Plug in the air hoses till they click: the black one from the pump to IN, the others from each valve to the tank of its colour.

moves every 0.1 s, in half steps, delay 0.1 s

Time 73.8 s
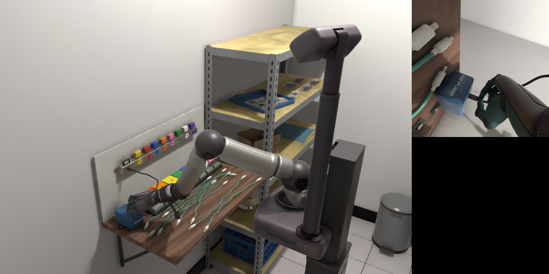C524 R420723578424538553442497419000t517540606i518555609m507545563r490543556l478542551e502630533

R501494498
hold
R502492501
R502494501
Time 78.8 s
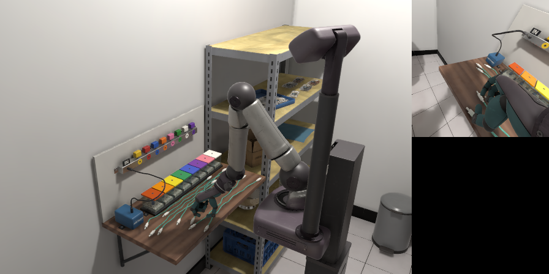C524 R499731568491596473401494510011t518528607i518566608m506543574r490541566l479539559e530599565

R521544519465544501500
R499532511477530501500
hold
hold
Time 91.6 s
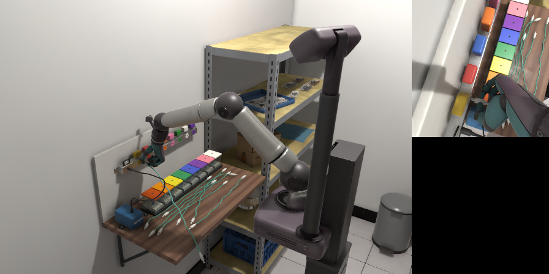C524 R430695614432567471546570554001t516534607i519554608m506545562r490543556l478542551e520607564

R511496497500500500500
R513496493497500498500
R513498493496500495500
R510498494494500494500
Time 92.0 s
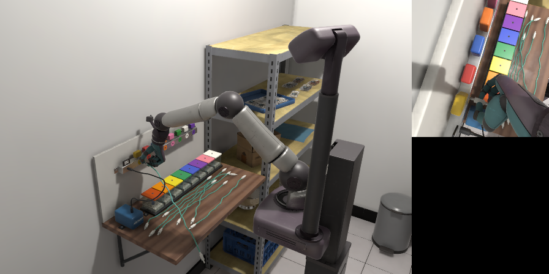C524 R430694614432567471546570554001t518533607i519553608m506545562r490543556l478542551e521606564

R506498497495500493500t502510495i503486489r500501500
R499498502t501505498i502490493
R494498506
R491500509
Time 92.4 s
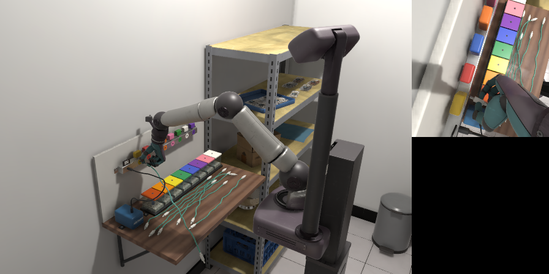C524 R431694613434569470549570552002t519532608i519553608m506545562r490543556l478542551e520607564

R491498509
Rt500507496
Rt501508495i502488491
Rt502510494i503486490
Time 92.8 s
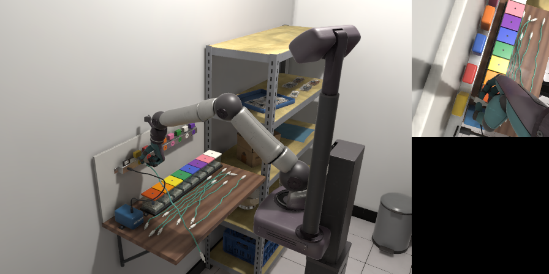C524 R430695613434569469549570552002t518533608i519553608m506545562r490544556l478542551e519608565

Rt502512494i503485489
Rt502513493i503484488
Rt503515492i504483487
hold
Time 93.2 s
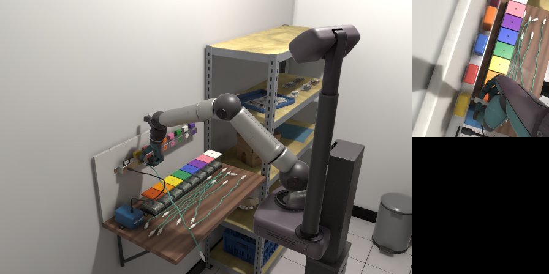C524 R429695614434569469549570552001t518533607i519553608m506545562r490544556l478542551e519608565

hold
hold
R501498503
R497498505
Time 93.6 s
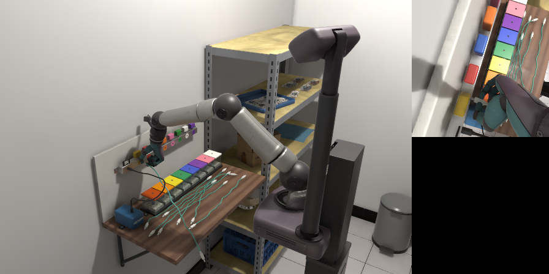C524 R429695614434569469549570552001t518533607i519553608m506545562r490544556l478542551e519608565

R496498507
hold
R497498505
hold
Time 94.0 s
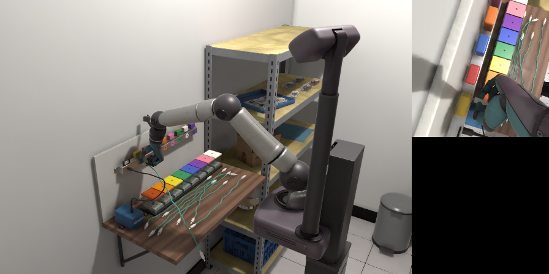C524 R429695614434569469549570552001t518533607i519553608m506545562r490544556l478542551e518609565

hold
hold
R499496506498502499500t503518490i505480484
R499494506497504498500i505480483
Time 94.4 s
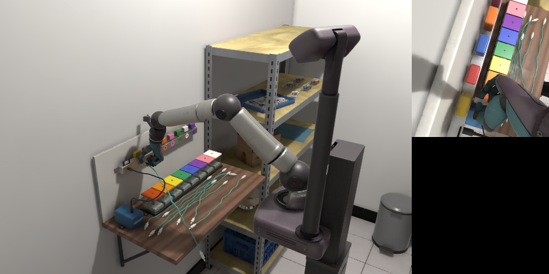C524 R429695614434569469549570552001t518533607i519553608m506545562r490544556l478542551e518609565

R495494509i505479483
R491492511t504518490
R488492514
R485490515
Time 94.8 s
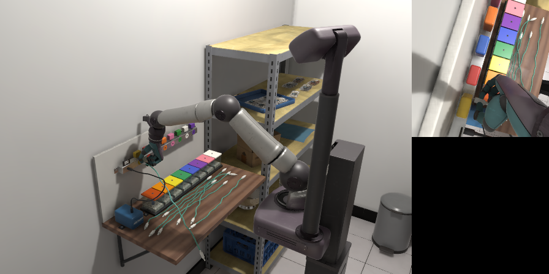C524 R428694615435569469551570550001t517534607i519553608m506545562r490544556l478542551e518610566

hold
hold
R493492508
hold
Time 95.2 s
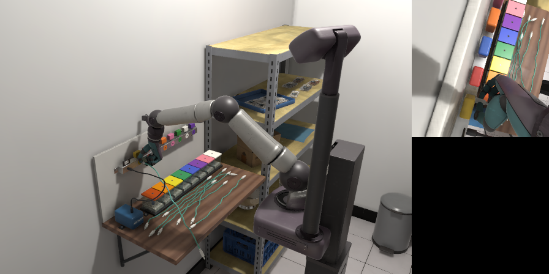C524 R427694615435570469551570550001t517534607i519554608m506545562r490544556l478542551e517611567

hold
R500492504
R504492500
R507492499
hold
